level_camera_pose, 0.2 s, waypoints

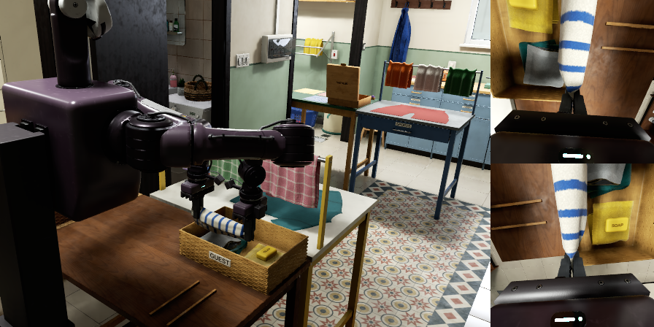R 32 661 1172, 0 100 1, 62 0 79, 4. L -137 660 1309, 0 100 0, -61 0 -79, 4. Base. Camera 839, 1 34 94, 100 -3 0
R508665543500600501562500579004 L466665577500600500439500421004 B500500500

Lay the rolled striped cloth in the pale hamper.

R516666543501600500561500579001 L473666577500600500439500421001 B499500500
